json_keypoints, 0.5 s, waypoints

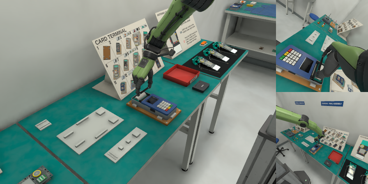R -39 -594 909, -2 1 -100, 100 5 -2, 42, tips 15 7 124, 15 83 126, 6 45 63, -10 43 56. Base. Camera 550 -73 1443, -60 -56 -57, -69 73 0
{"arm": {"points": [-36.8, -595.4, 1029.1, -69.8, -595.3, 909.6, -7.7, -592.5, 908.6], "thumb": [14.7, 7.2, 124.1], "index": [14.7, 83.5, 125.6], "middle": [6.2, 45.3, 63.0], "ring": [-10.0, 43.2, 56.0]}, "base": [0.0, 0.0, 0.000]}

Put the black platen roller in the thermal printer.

{"arm": {"points": [-48.9, -595.0, 1033.8, -73.3, -596.5, 913.9, -26.1, -592.9, 913.6], "thumb": [16.7, 17.2, 124.1], "index": [16.1, 73.6, 124.6], "middle": [6.2, 45.4, 63.0], "ring": [-10.0, 42.8, 56.0]}}
